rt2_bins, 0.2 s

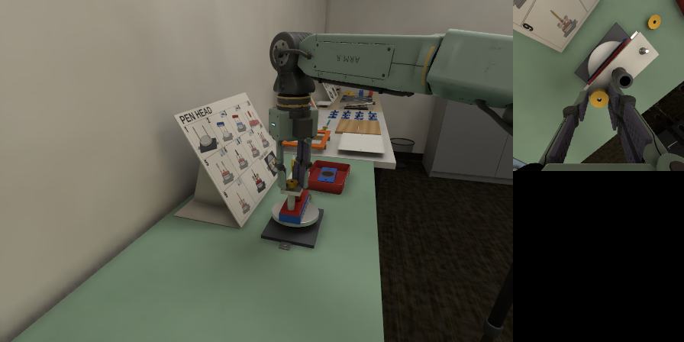R 742 -10 942, 0 0 -100, -89 -46 0, 31. Camera 761 541 1186, 9 -92 -38, -100 -9 -2

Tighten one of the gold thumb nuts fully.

0 128 128 128 128 128 220 189
